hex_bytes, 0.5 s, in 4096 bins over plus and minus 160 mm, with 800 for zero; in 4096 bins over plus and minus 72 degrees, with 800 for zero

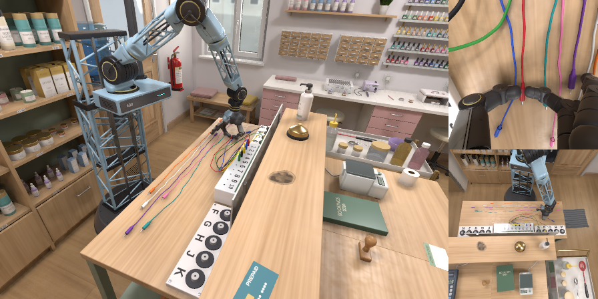R 70 675 1238, -5 100 3, -86 -6 50, 4, tips 0 -16 157, 30 114 165, 0 12 160, -30 115 165. Camera 682, 2 52 85, 100 -4 0

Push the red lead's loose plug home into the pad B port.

7C57DF66E81E8707CAFFF8008008008007E381B8008008008007EF809
